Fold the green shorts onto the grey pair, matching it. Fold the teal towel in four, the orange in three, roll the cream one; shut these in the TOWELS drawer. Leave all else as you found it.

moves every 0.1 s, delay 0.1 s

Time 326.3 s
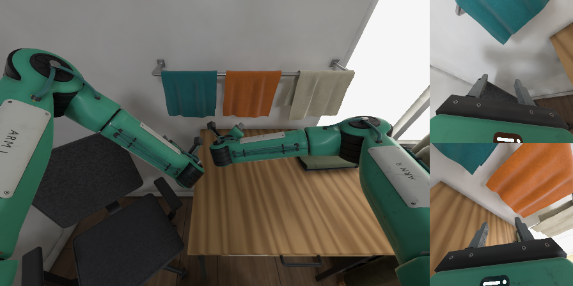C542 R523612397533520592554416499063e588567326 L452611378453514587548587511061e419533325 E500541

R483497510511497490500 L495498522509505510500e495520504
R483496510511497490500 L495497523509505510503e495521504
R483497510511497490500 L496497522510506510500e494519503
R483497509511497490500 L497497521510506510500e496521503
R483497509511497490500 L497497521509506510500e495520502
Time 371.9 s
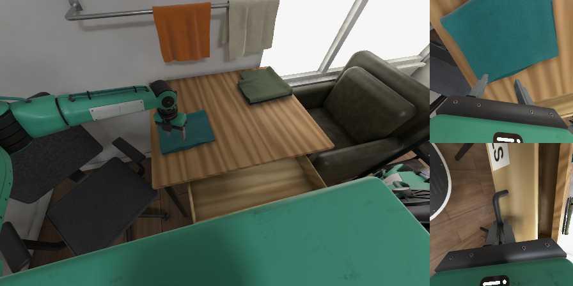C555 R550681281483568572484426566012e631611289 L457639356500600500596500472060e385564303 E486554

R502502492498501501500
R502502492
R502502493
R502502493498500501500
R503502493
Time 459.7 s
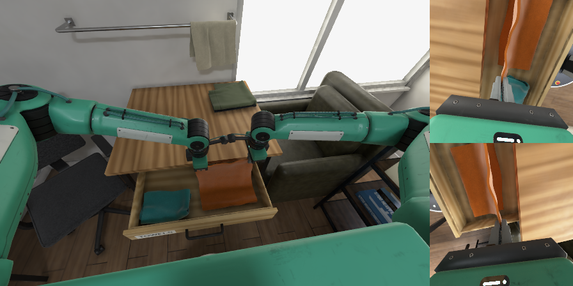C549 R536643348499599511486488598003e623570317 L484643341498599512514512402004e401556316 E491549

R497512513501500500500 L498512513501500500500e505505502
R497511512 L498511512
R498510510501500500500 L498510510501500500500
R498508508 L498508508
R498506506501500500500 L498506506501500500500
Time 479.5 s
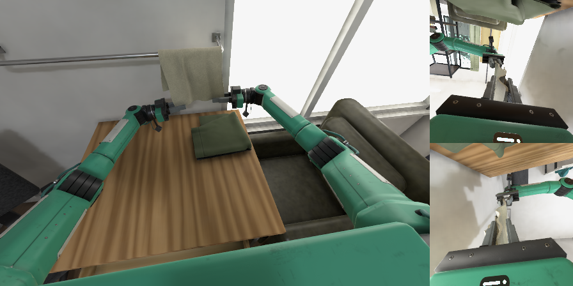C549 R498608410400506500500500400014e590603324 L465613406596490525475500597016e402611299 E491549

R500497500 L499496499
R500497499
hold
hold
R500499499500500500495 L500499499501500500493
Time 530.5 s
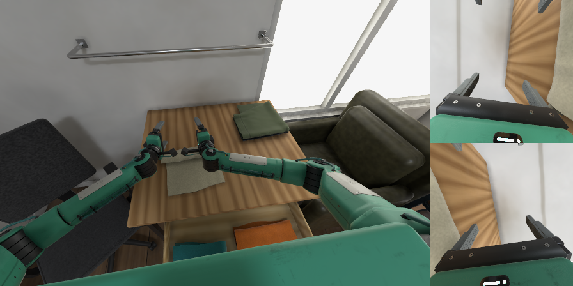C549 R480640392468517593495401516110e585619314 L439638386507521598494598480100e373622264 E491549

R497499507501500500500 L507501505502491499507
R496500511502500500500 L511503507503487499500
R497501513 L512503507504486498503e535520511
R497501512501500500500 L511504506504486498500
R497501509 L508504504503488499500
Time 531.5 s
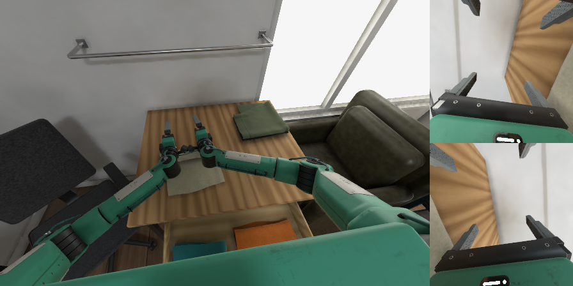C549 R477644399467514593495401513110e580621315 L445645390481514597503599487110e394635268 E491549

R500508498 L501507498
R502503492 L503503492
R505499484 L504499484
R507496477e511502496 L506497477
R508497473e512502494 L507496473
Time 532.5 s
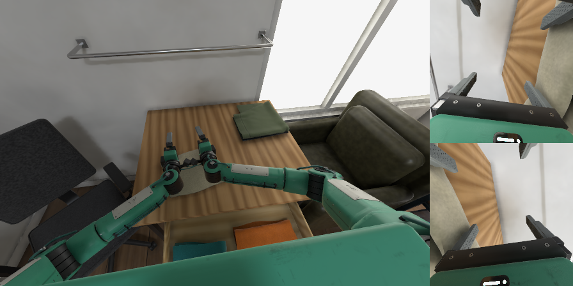C549 R482646382467514593495401513110e589624309 L449646374481514597503599486110e391639258 E491549

R504498486e504502495 L504499486
R503499486e504502496 L504499486
R504500486 L504500486
R504500486 L504499485
R505500485 L504499485e498501495
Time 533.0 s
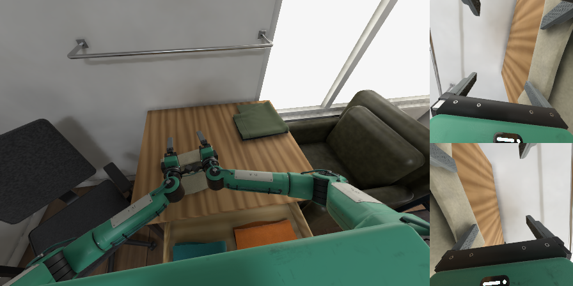C549 R484646375467514593495401513110e592626306 L452646366481514597503599486110e391640253 E491549

R505499483 L504499483e498501495
R505498482 L505498482
R504498483 L505498483
R504497486 L503498486
R503498492 L502499492
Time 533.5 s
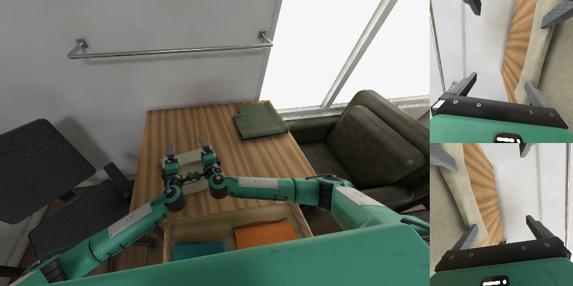C549 R486646367467514593495401513110e595627303 L454646358481514597503599486110e390641249 E491549

R501499497
L500499500
hold
hold
hold
R500497500497501499497 L500496499497499499497
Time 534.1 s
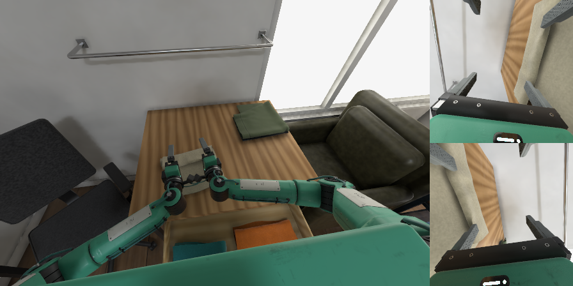C549 R486646366467514593495401513110e595627302 L454646357481514597503599487110e390641249 E491549

R500494500494501498494 L499494500494499499494
R500493500492500498500 L500493500492500498500
R500494500491500497494e500490510 L500495500491500498494
R500498501489500496500e498489512 L499498500488499497500
R499503501486500495494 L498502501486498496494
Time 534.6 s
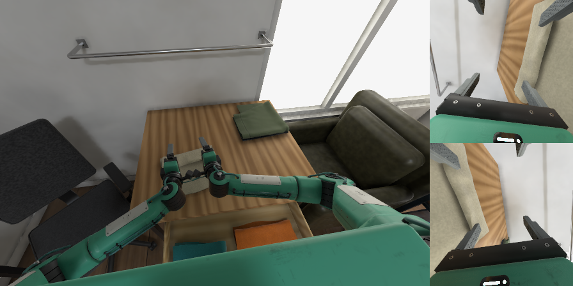C549 R486643366469527591491404526098e595624306 L454644357481527594506596474098e390640252 E491549

R499506502485500495500 L499505501484499496500
R499506501484501495494 L499506500484499496494
R499506501484501494500 L499507500483499496500
R499507500483500494494 L498507500483498496494
R499508500483500494500 L499507500483498496500
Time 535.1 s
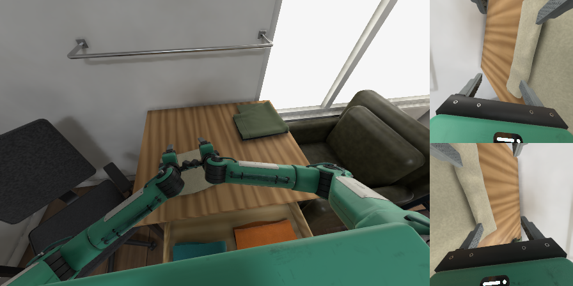C549 R486647367473555579483416552080e591619312 L453647358482555581514583447080e393639259 E491549

R499507500483500495494e489488514 L499507499483499495494
R499507500483501495500 L498507499482499495500
R499507500483501494494 L498507499482499496494
R498508499483500494500 L499507499483499496500
R499507500483500494494 L499507499483498496494
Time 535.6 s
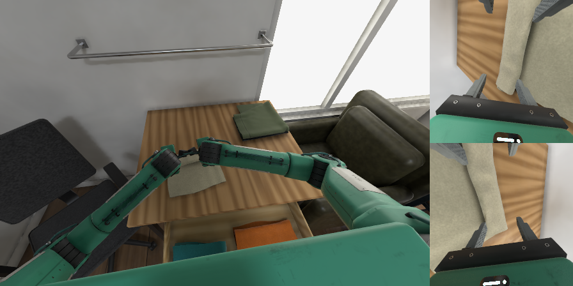C549 R485651368481579558476439575068e585614319 L452651358485579559521561423068e397637266 E491549

R500507499483500494500 L500507498483498496500
R500506499484500495494 L500507498484499496494
R500507499484500495500 L500506498484499495500
R500507498485501495497 L500506498485499496497
R500507499488501496500 L500507499487499497500
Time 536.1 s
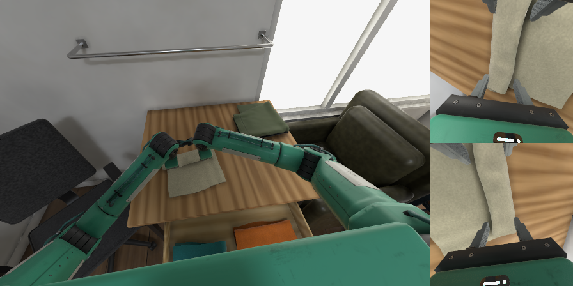C549 R485656368490594531472467590053e577611323 L452656357491594532527533410053e402636273 E491549

R500509499490500497497 L500509499490499498497
R501509499492500497500 L500509499492499498500
R500507498493500498500 L501508499493499498500
R500504499496500499500
hold
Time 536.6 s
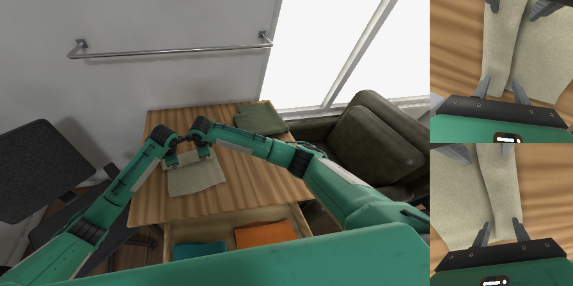C549 R485660367494599515471484594050e573611323 L452660357495599515530516406050e405635276 E491549

L500499499500500500500
hold
hold
R501500499 L499500500
R501501500500500499500 L499501500
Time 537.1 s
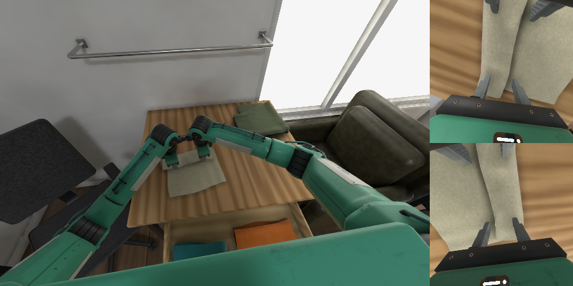C549 R485661368495599515471484594050e573611323 L452661357495599515530516406050e405635276 E491549

R500503500 L500503500
R500503500 L500504500
R500504499 L500504500
R500504500 L500504500
R500504500 L500504500
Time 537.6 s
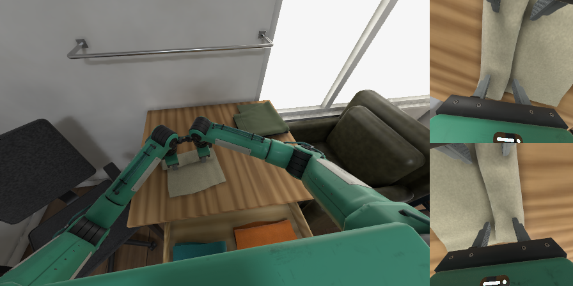C549 R485663368495599515471484594050e572612323 L451663358495599515530516406050e405635275 E491549

R500504500 L500504500
R500504500 L500504500
R500503500 L500504500
R500502500 L499503500499501500500
R500502500 L499503499
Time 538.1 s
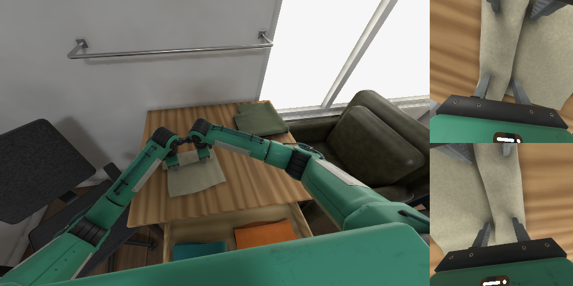C549 R485665369495599515471484594050e572612323 L451665358495599515529515406050e405636275 E491549

L500502499500500500500
R501500499 L500501499
hold
hold
R500500499500500499494 L500501499500500500495
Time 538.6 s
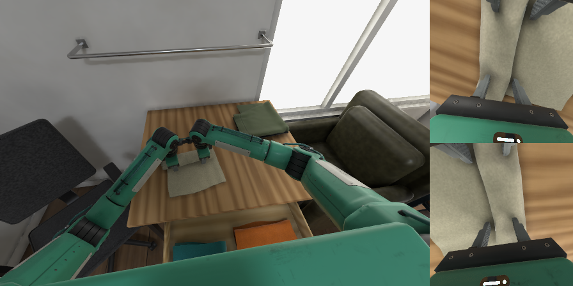C549 R485666369495599515471484594050e572613323 L451665358495599515529516406050e405636275 E491549

hold
R500500499500500500500
hold
L500500498
R500499499500500500495 L500500498499500500494
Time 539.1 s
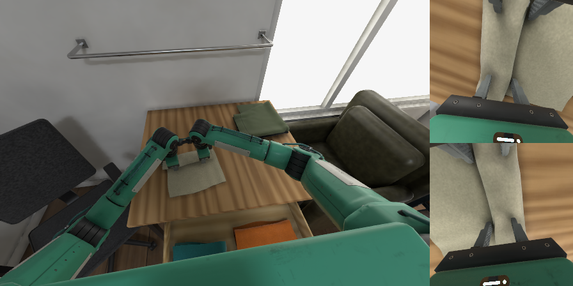C549 R485666369496599515471484594045e572613323 L451665358495599515529516406046e405636275 E491549

R501500499
R501500498
hold
hold
R500500499500500500495 L500500498500500500495
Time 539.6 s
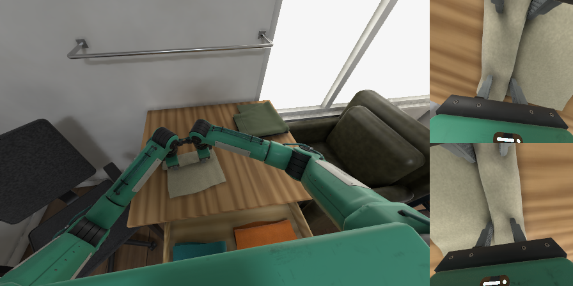C549 R485666368496599515471484594040e572613323 L451665358495599515529516406040e405636275 E491549

hold
hold
R501500499499500500495 L500500498499500500494
R501500498
hold
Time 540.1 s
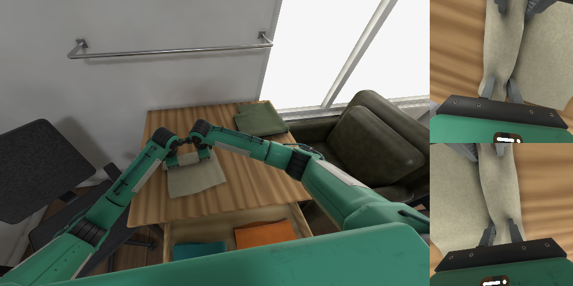C549 R485666368495599515471484594031e572613323 L451665358495599515529516406030e405636275 E491549

hold
R500500499500500500494 L501500498500500500495
hold
R501500499
R501500499500500499494 L500500498499500500494
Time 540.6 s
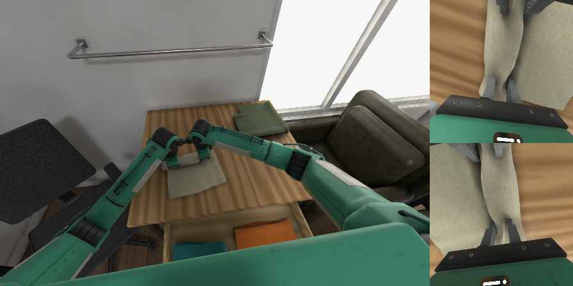C549 R485666368495599515471484594026e572613323 L451665358495599515529516406026e405636275 E491549

hold
R500500499500500500500 L500500498
R500500499500500500494 L500501498500500500494
hold
R500500498 L500500499
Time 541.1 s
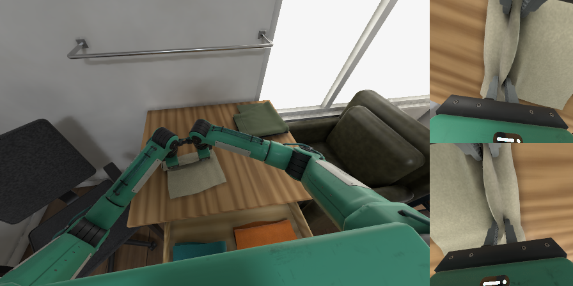C549 R485665368496599515471485594016e572613323 L451665358495599515529515406016e405636275 E491549

R500500499500500500492 L500500499500499500492
hold
R500500499
R500500499500500500494 L500501499500500500495
R500500499500500500494 L500501499500500500495
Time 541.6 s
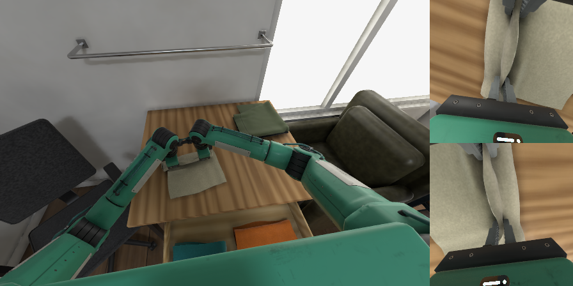C549 R485665368496599515471485594011e572613323 L451665358495599515530516406008e405636275 E491549

R500500499500500500494
R500500499500500500494
R501500499500500500495
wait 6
R500496500 L500497499
R499491500 L500493499
R499486501 L499488500
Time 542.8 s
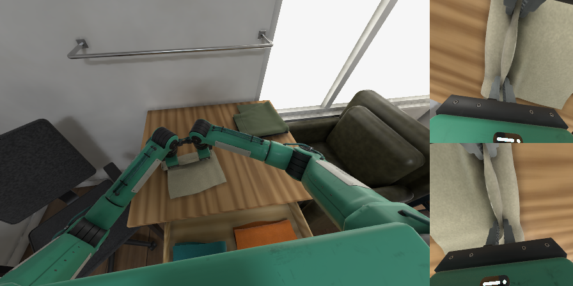C549 R485665368496599515471484594011e572612323 L451664358495599515530516406008e405636275 E491549

R499484501500499501500 L499485500
R499482501 L499482500500501500500
R499482501 L499482500
R498481504499501500500 L497482504499501500500
R497482506 L496483507
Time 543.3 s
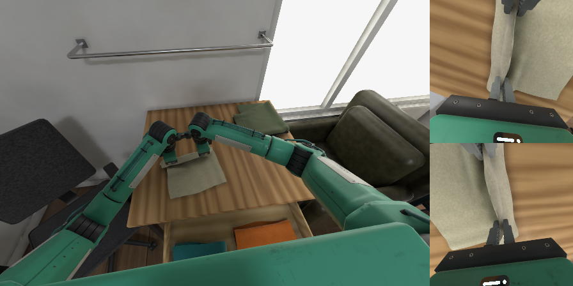C549 R484657369495599515470484594010e572609325 L451657358495599515529515405007e404634278 E491549

R495483509499501499500 L495482510499501500500
R495483510499502499500 L494483512498502500500
R494485511498502500500 L493485514
R494488511498502500500 L493489514499502499500
R493494512499502499500 L493494515499502499500
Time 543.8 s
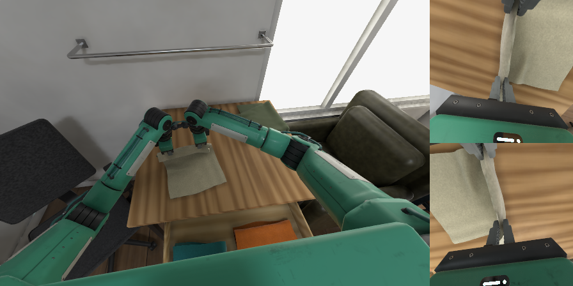C549 R481647374496599512473488595010e566604328 L447648365496599512526512404007e404627285 E491549

R492499514499502499500 L492498517499502500500
R491502516499502500500 L491502519499502500500
R492503517499502500500 L491503520499502500500
R492504516499502500500 L491504519499503500500
R492504515499502500500 L492504518499503500500
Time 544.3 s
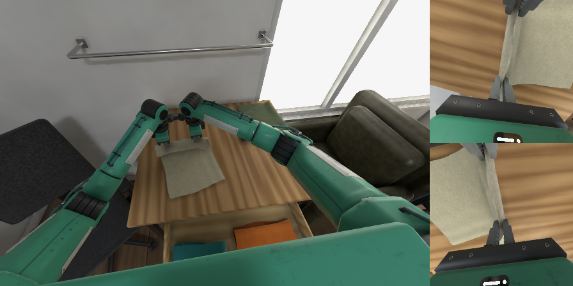C549 R478648382498600509476491597010e559601330 L443648374498600509523509403007e405623290 E491549

R493507514499502500500 L493507517499502500500
R493510513499502500500 L493510516499502500500
R494514512499502499500 L494514515499502500500
R495515512499502499500 L494515514499501500500
R495515511 L495515513499501500500
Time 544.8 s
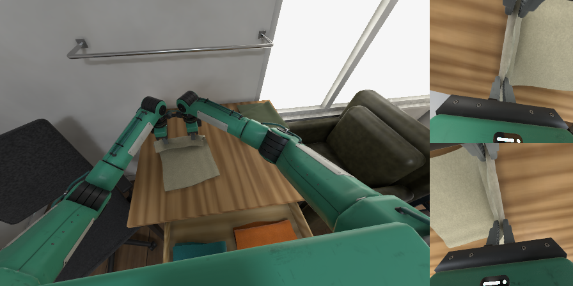C549 R474653390499600506480494598010e548599330 L439653383498600506519506402007e407618295 E491549

R496515509499501500500 L496515511499502500500
R497513507499501500500 L497513508
R498511505 L498511505500500500500
R499509503499500500500 L499509503499500500500
R499508501 L499507502
